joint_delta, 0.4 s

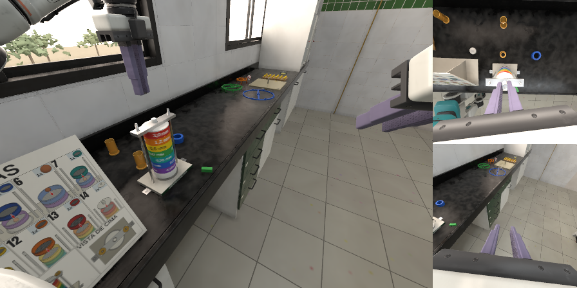R joints 129 41 -93 117 -98 77 68, 511 -103 1227, 73 16 -67, 21 -98 0, 30. L joints 132 46 -111 55 -72 114 103, 495 433 1222, 0 0 -100, 100 9 0, 14. Torso joints 377. Base. Head 25 34. Camera 150 38 1364, 75 35 -57, 43 -90 0

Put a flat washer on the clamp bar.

L478470464512538442536495 B500500500 E499500
